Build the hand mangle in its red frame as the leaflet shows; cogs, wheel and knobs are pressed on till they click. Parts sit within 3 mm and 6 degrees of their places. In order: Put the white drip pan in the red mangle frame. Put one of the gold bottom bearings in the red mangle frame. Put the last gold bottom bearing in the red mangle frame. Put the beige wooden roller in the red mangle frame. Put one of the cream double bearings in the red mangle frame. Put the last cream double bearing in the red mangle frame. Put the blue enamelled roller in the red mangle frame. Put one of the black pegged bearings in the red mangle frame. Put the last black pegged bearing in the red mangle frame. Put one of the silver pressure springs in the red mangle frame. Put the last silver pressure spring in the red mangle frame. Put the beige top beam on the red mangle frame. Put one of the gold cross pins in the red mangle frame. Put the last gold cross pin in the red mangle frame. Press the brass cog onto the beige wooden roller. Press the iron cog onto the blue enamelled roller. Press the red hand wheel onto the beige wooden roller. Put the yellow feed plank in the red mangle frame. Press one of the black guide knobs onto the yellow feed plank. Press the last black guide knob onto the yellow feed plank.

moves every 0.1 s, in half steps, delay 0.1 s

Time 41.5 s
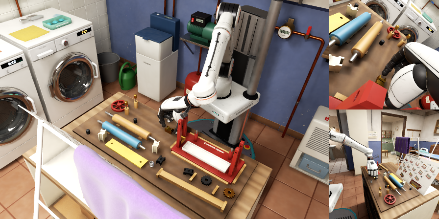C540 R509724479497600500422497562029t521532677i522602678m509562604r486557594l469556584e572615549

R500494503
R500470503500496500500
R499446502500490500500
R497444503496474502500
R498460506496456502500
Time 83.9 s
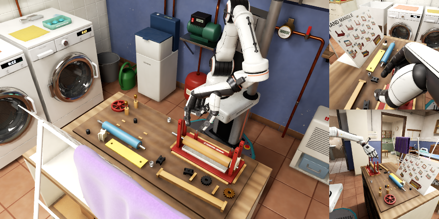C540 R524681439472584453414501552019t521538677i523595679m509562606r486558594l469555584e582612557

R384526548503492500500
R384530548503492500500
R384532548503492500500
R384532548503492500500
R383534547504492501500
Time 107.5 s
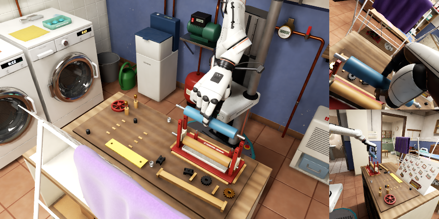C540 R545676437493599492439489421018t521539676i521594677m509564589r486561579l469559572e582609573

hold
hold
hold
R500496503
hold
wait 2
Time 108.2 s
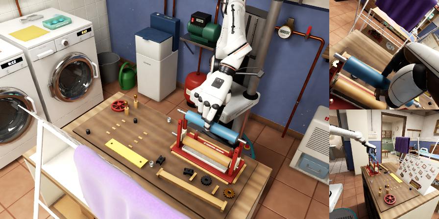C540 R546679436494599492439489421018t521539676i521594677m509564589r486561579l469559572e582609573

hold
hold
R499496504
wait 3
R500498506
R503506508
R502526507
R500546503500500497500
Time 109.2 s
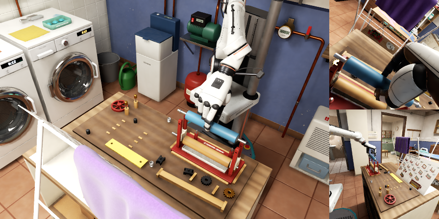C540 R546682437494599491439489421018t521539676i521594677m509564589r486561579l469559572e582609574

R497558500
R497558500500500500500
R497558500
R497552500
R499538502
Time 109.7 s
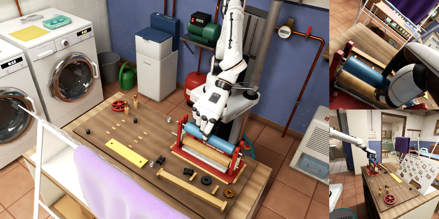C540 R545698437495600492439490421018t521539676i521594677m509564589r486561579l469559572e582610570

R499526502
R499520502
R499516502
R500508503
hold
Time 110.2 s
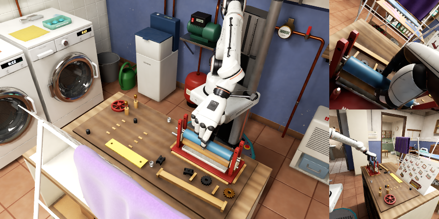C540 R545704436494600492439490421018t521539676i521594677m509564589r486561579l469559572e581610568

hold
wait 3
R499500502t501511497i502490498
Rt500501500i500499500
Rt500499500i500501500
Rt500499500i500501500
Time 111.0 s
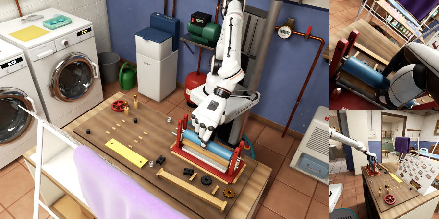C540 R545704436494600492439490421020t521538676i521595678m509564589r486561579l469559572e581610568

Rt500498500i500502500
Rt500498500i500502500
Rt500494500i500505500m500499505r500499502l500499502
Rm500497510r500497509l501497507
Rm500497511r500498506l501498505
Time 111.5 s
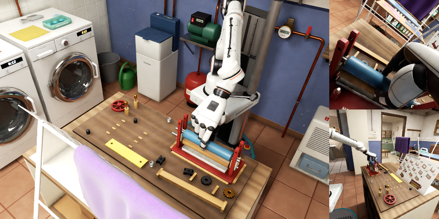C540 R545705436494600492439490421027t521533676i521600678m509563592r486560581l469558574e581610567

Rm499500509r500496506l502497505
Rm499501506r500497505l501498504
Rm500500503
Rm500501503r500500503l500500502
Rm500501502r500501502l500500502
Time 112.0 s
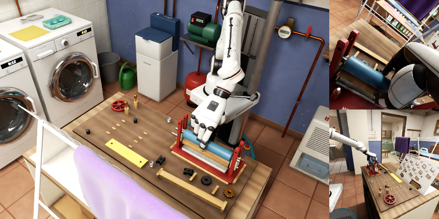C540 R545705436494600492439490421029t521531676i521603678m509561604r486556591l470555582e581610568

R499488504r500501502
R500468506r500501502l500501502
R497450500502498501500
R489446491506492502500
R474456475510484506500
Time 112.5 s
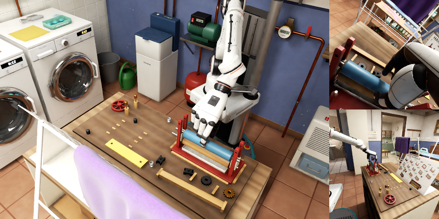C540 R544696436493600493441491419030t521531676i521603678m509562605r486557594l469555585e581610569

R459468456515476510500
R449492445517470514500
R445528444518470516500
R451562452515474516500
R463584463509478514500
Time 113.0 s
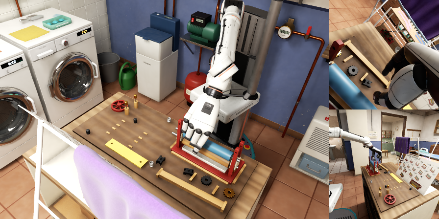C540 R531699423482598507464500407030t521531676i521603678m509562605r486557594l469555585e576615550

R474584475505484510500
R483570486502490507500
R491544492499494504500
R497520500
hold
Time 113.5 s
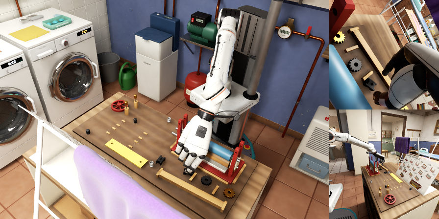C540 R526714418476597509473502404030t521531676i521603678m509562605r486557594l469555585e573618541

R502498504
hold
hold
R500502503t500501500i500499500
R500506503499498502500t500504500i500496500
R502510504
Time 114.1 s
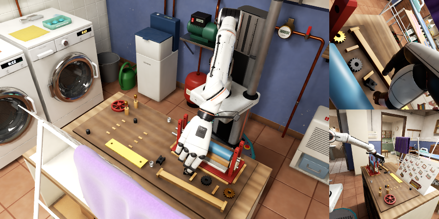C540 R527715419476597508473501404029t521532676i522602678m509562605r486557594l469555585e573618542

R502512504t500504500i500496500
R502512504t500503500i499496500
R500510503497500500500t500503500i499496500
R500516503t500503500i500496500
R500526503r500500499
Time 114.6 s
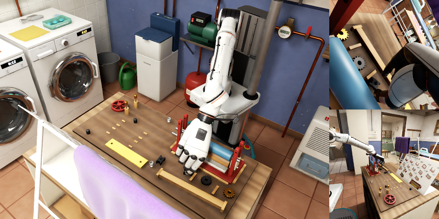C540 R527719419475597507473500404020t521537676i521596678m509562605r486557594l469555585e573619541

R500534503t500500501r499500500
R500530503t500502499i500496499
R500516503t501508498i501491498m500500497r500501497l501500497
Rt500501500i499500500m500500501r501500500l501500500
Rt500498501i499503501m500500501r500500501
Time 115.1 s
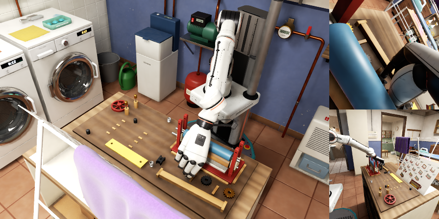C540 R527726419475597507473500404011t522543675i522589677m509562604r486557592l470556583e572620539

hold
Rt500499501i500498500
Rt500503501i500495500
hold
Rt500504500i500495500
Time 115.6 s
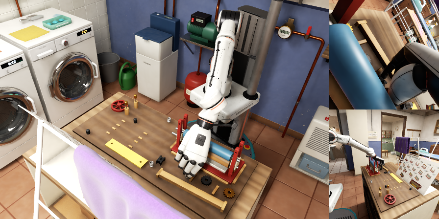C540 R527725419475597507473500404011t522543677i522590678m509562605r486557594l470555585e572620539

Rt500506500i500499500
Rt500506498i500495498m500500499r500500499l500500499
Rt501511497i502491497m500500496r500500496l500500496
Rt501513495i502488496m500499495l501500496
Rm500500495r500500496l501501496
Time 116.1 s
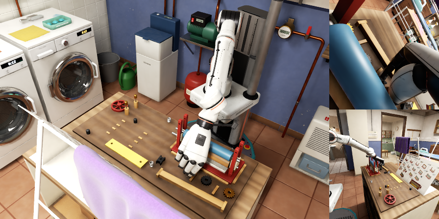C540 R527725419475597507473500404006t521546676i523586677m509562602r486557590l470556581e572620539

Rt501513496m500500495r500500496l501501496
Rt502513497m500500496r500501496
Rm500500496r500501496l501501497
Rm500500496r500501496l500501497
R502496501500498500500m500500496r500501496l500501497
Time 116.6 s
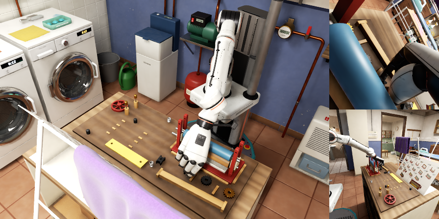C540 R527725419475597507473500404006t521546676i522586677m509562595r486558584l470558576e572620539

R503476503m500500496r500501496l500501497
R506452502500494500500t502510497i501491498m500501496r500501497
R519422503499486502500t501508498i501492498r499502498l500501498
R533404502500476500500t501507498i501493498m500502498
R546388502500466500500t501508498i501492498r499502499
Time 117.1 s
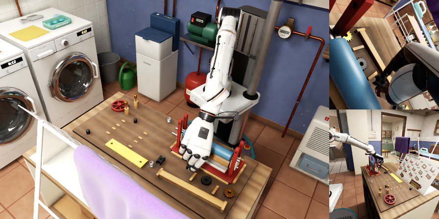C540 R531711419474596504484500401007t522547676i522587677m510563589r486560580l469559572e574617545

R554386505501458498500t501510497i501490497
R565386504500450497500t501511497i502489497
R570394502500446497500t501512497i502488497
R571410503501444496500
R571424503501444496500
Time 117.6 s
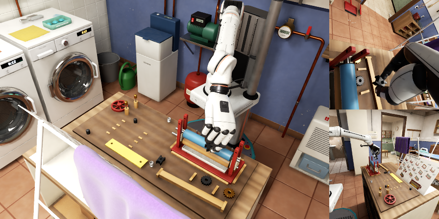C540 R548683418474596492529500404007t522547676i522587678m510564589r485561579l469559572e577613554

R571442503501444496500
R571456503503444497500
R568476504503444497500
R561494503501450496500
R546518502501462496500
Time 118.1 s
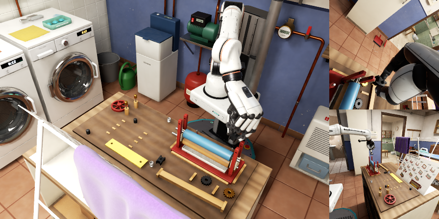C540 R567674418481596481572500431007t522547676i522587678m510564589r485561579l469559572e576614550

R530534502503476497500
R513528503
R503510503500498497500
hold
hold
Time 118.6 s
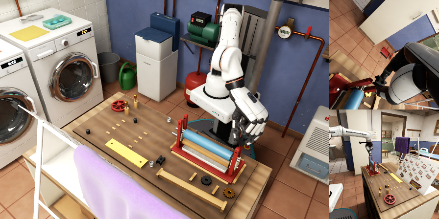C540 R571679417484597479579500439007t522547676i522587678m510564589r485561579l469559572e576615548

hold
hold
hold
R499502504498500496500
R496506505495498493500
R495506503
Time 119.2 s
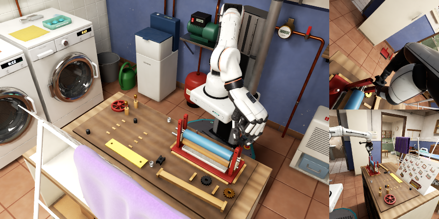C540 R570680418487597478579497439007t522547676i522587678m510564589r485561579l469559572e575615548

R499502502
hold
hold
Ri502487496
hold
hold
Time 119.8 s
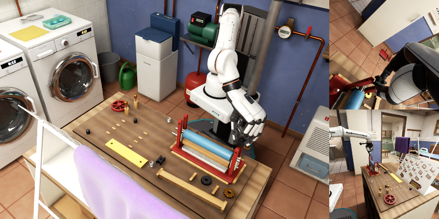C540 R570681417488597478580496440007t522547676i523586678m510564589r485561579l469559572e575615548

R499504504
R499514504498502499500
R500522503
R500526503
R500528503
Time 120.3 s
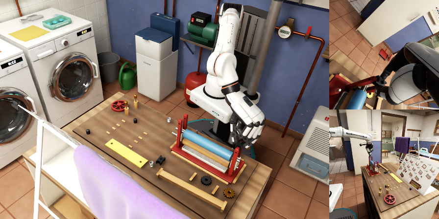C540 R570685418488597477579495439007t522547676i523586678m510564589r485561579l469559572e575615548

R500524503
R500520503
R500520503
R500520503
R499518504
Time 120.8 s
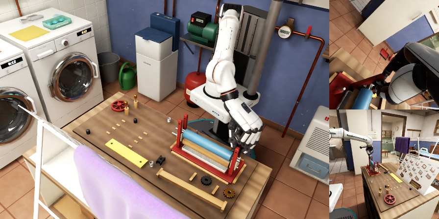C540 R570692418488597477579495439007t522547676i523586678m510564589r485561579l469559572e575615548

R499518504
R500516503
R500510503
hold
hold
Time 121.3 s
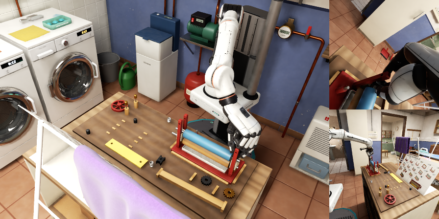C540 R570696418488597477579495439007t522547676i523586678m510564589r485561579l469559572e575616547

hold
hold
R500498503t500505499i500493498
Rt500501500i500499500
Rt500499500i500501500
Rt500499500i500502500
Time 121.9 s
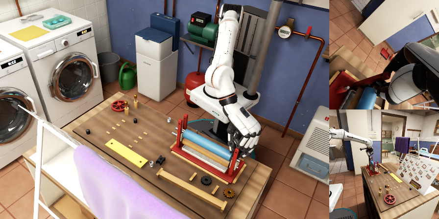C540 R570696418488597477579495439009t522546677i522587678m510564589r485561579l469559572e575616547

Rt500498500i500502500
Rt500498500i500502500
Rt500493500i500506500m500498507r500500504l501498505
Ri499505500m500499506r500498505l500498505
Rm499498510r500497510l501497508
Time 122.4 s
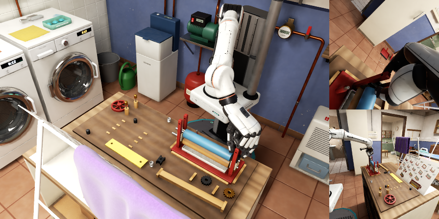C540 R570696418488597477579495439016t522540677i522593678m510563593r485560582l469558575e575616547

Rm499500506r500499506l501499505
Rm499501506r500501505l501500504
Rm500500503r500500503l501500502
Rm500500503l500500502
R499496502m500500503r500499502l500500502
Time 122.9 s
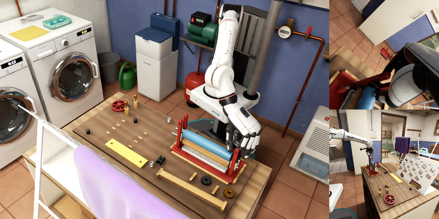C540 R570696418488597477579495439019t521538677i522595678m509562602r486558592l469556582e575616547

R499480502m500500503r500499502
R500454503l501499501
R497436503
R492434506m500500501l501500501
R477444509
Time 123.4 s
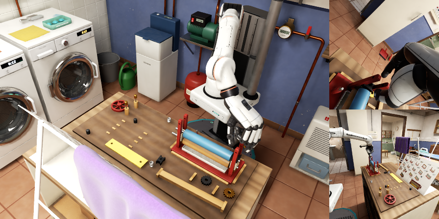C540 R569684418488597477579495439019t521538677i522595678m509562605r486557594l470555584e575615549

R458454511500498500500
R432472515502496501500
R405496521
R388522525502498501500
R383542528503496503500
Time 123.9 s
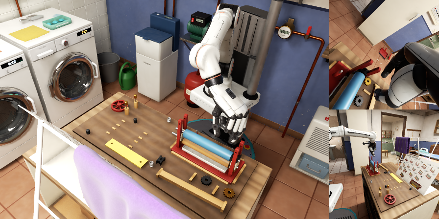C540 R549680422488596477581496441019t521538677i522595678m509561605r486557594l470556585e569616548

R386556528503496503500
R387564526503496503500
R390570526
R396574526503498503500
R398574526502498504500
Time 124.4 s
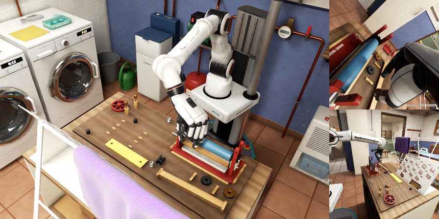C540 R519698429488597478583498444019t521538677i522595678m509561605r486557594l470556585e556623541

R404572522502498504500
R415568522
R437552517502498501500
R460532513
R482512506
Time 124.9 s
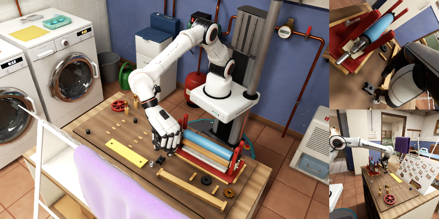C540 R499714434488597479584499446019t521538677i522595678m509561605r486557594l470556585e545631537

R497500503500500503500
hold
hold
R502514501499500502500
R503528500500500503500
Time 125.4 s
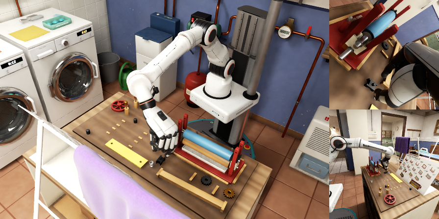C540 R498715434486597479584500446019t521538677i522595678m509561605r486557594l470556585e545631537

R503536503
R502532501
R500530503
R500528503
R500518503
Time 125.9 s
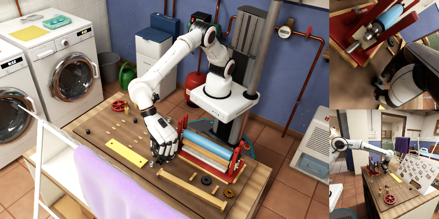C540 R499725434486597479584501446019t521538677i522595678m509561605r486557594l470556585e544632535

hold
hold
Rt500506500i500495500
Rt500511500i501489500
Rt500503499i500496499l500500499
Rt500507498i501490497m500500496r500500497l500500497
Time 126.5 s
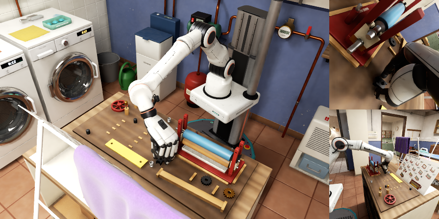C540 R499725434486597479584500446010t522545677i522591679m509561605r486557594l470556585e544632535

Rt501513497i502485496r500500496l501500496
Rt501514497i502485497m500500495r500500496l501501496
Rt501512497m500500495r500500496l501501496
Rm500500496r500501496l501501497
Ri502487496m500500496r500501496l500501497
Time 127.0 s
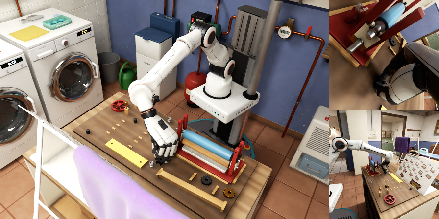C540 R499725434486597479584500446005t522548676i522587678m509562598r486557588l470557579e544632535

Rm500500496r500501496l500501497
hold
Rm500500496r500501496l500501497
hold
R499486504m500501496r499501497l500501497
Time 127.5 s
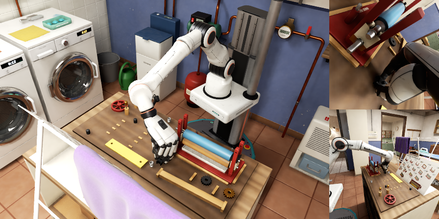C540 R499725434486597479584500446006t522548676i522587678m510562593r486558582l469558574e544632535

R499462504
R503430505m500501498r499502499
R509404508t501510497i502489497
R514390515500502500500t501512497i502487496r500502499
R520382520
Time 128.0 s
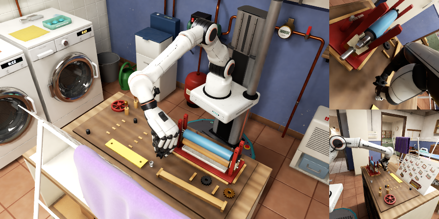C540 R500710435485597479584501446006t522547676i522587678m510564589r485560580l469559572e547627539

R528386529500502500500
R535392536501504498500i502488496
R546402545501506498500
R555418553501506498500
R558440558501506498500
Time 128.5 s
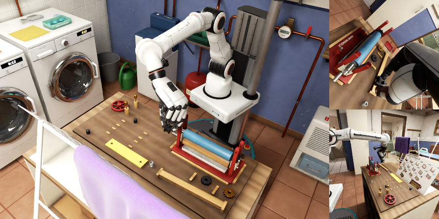C540 R509681444484596479582501442006t522547676i522586678m510564589r486561579l469559572e559617552

R555468556501506498500
R546496548
R532518533501502498500
R518522519
hold
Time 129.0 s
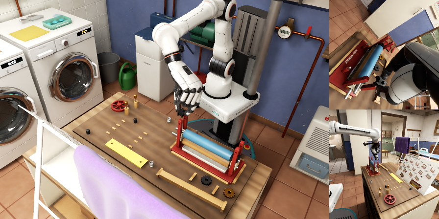C540 R521678455483596479579501439006t522547676i522586678m510564589r486561579l469559572e569612564

R502502504
hold
hold
hold
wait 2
R500504503502502501500
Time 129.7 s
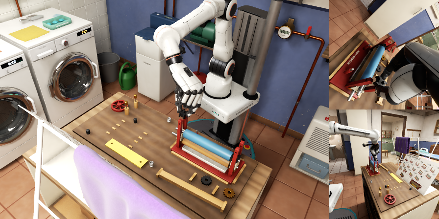C540 R521679456484597480579501439006t522547676i522586678m510564589r486561579l469559572e569612563

R500510503
R502514501
R499516502
R500524503
R500528503
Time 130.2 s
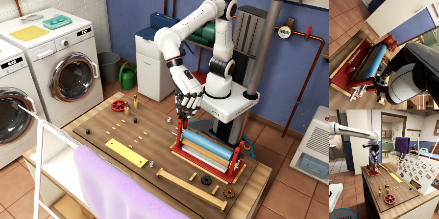C540 R521683456483597481579502438006t522547676i522586678m510564589r486561579l469559572e569612563

R500528503
R500522503
R500520503
R500520503
R502520501
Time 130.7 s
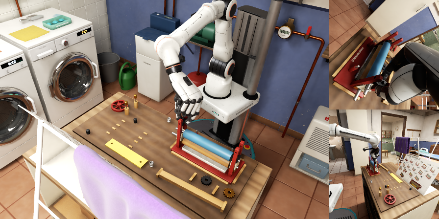C540 R521690456483597481579501438006t522547676i522586678m510564589r486561579l469559572e569612563

R500518503
R500518503
R500516503
R500508503
R500502503
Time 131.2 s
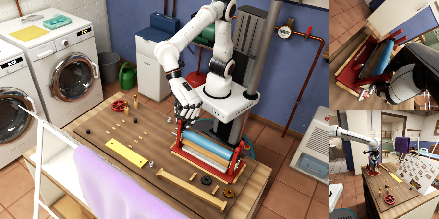C540 R521696456483597481579501438006t522547676i522586678m510564589r486561579l469559572e568612562

hold
Rt502513496
Rt502510497i501491497
Rt500503499i500497499
Rt499499500i501500500
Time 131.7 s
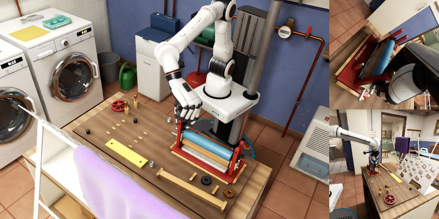C540 R521696456483597481579501438007t522547676i522587678m510564589r486561579l469559572e568612562

Rt499498500i500501500
Rt500498500i500501500
Rt500498500i499502500
Rt500494500i499506500m500500503r500499502l500499502
Rt500493500i499507500m500496506r501495505l501497507
